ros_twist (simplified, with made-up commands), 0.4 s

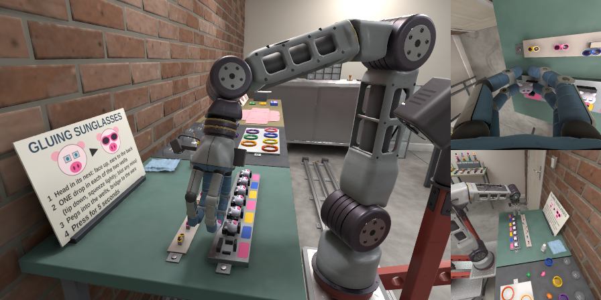R 626 257 61, 8 38 -92, -6 -92 -39, 6, tips 18 -13 145, 18 10 144, -18 19 147, -18 -20 146. Camera 522 652 332, 17 -93 -32, -98 -18 1

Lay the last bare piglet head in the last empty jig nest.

twist: {linear: {x: -0.045, y: 0.011, z: -0.032}, angular: {x: -0.79, y: 0.48, z: 0.23}}
gripper: {position: 0.006}
thumb: {thumb_x: 0.000, thumb_y: 0.000, thumb_z: 0.000}
index: {index_x: 0.000, index_y: 0.000, index_z: 0.000}
middle: {middle_x: 0.000, middle_y: 0.000, middle_z: 0.000}
ring: {ring_x: 0.000, ring_y: 0.000, ring_z: 0.000}
